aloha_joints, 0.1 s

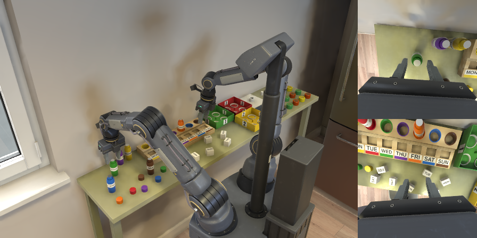R joints 0 8 9 108 -25 60 13, 422 -221 162, 16 2 -99, 12 -99 0, 42. L joints -7 39 -8 76 -16 58 0, 591 224 96, 15 -2 -99, -14 -99 0, 49. Torso joints 491. Camera -459 908 1053, 58 -62 -53, -74 -67 -2
[-0.129, 0.676, -0.142, 1.321, -0.282, 1.013, -0.006, 0.44, -0.003, 0.143, 0.158, 1.885, -0.435, 1.043, 0.219, 0.38, 0.491]

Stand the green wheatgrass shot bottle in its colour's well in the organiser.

[-0.115, 0.706, -0.148, 1.351, -0.285, 0.949, 0.004, 0.44, -0.003, 0.143, 0.158, 1.885, -0.435, 1.043, 0.219, 0.38, 0.491]
